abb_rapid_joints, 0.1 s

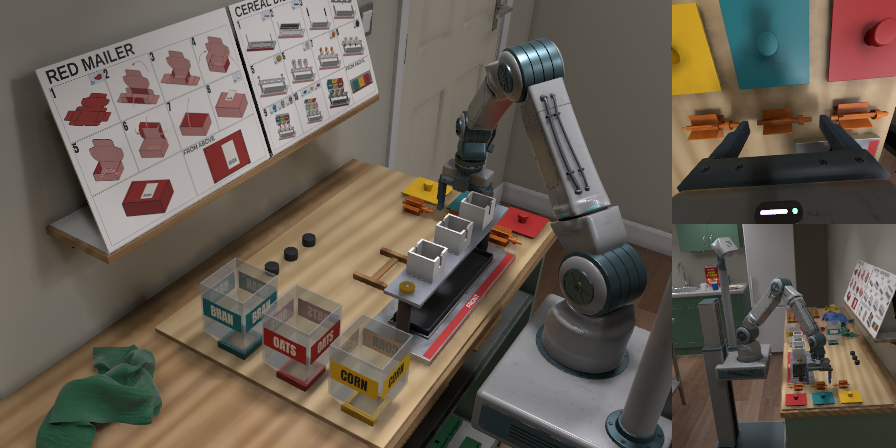R joints 24 37 -20 103 18 43 36, 459 -319 58, 0 1 -100, -100 -2 0, 101. Torso joints 481. Base. Camera -115 1111 967, 46 -71 -54, -82 -57 4
MoveAbsJ [24.1,37.1,-19.6,103.0,17.6,43.1,35.6], vmax, fine, tool0;
g_MoveTo 100.6;
Set_torso [481.3];
Set_base [0.0,0.0,0.0];

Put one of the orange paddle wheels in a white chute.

MoveAbsJ [24.5,38.7,-18.8,103.5,18.4,40.9,35.0], vmax, fine, tool0;
Set_base [-0.1,0.0,0.0];
